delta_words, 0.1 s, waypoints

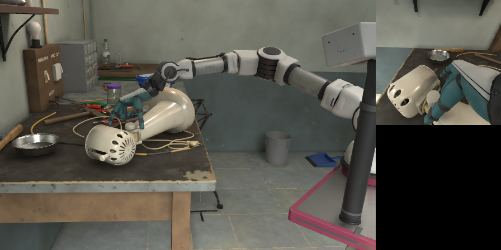R -202 350 1094, -12 86 -49, -98 -1 22, 71, tips 15 -12 123, 15 105 124, 6 44 74, -10 40 66. Camera 457, 1 30 95, 100 -3 0

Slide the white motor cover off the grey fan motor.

R down 14 tipaway 1 close 1t500500500i500499501m500499500r500499500
